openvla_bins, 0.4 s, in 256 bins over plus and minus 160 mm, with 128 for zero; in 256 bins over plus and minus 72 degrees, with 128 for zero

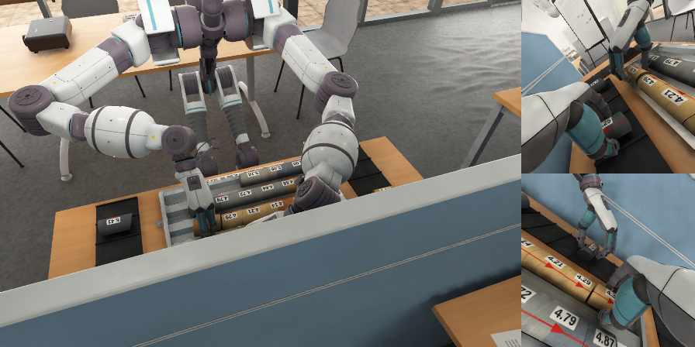R -159 143 1036, 4 78 63, 32 58 -75, 41, tips 21 30 153, 29 91 155, 5 91 155. L -5 219 962, -10 73 68, 96 -11 26, 53, tips 22 -21 153, 30 -95 155, 6 -95 155. Base. Camera 873, -1 -71 -71

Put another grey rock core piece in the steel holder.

131 131 132 128 128 128 57 128 128 128 128 128 128 128 128 128 128 129 129 128 128 128 116 128 128 128 128 128 128 128 128 128 128 128 128
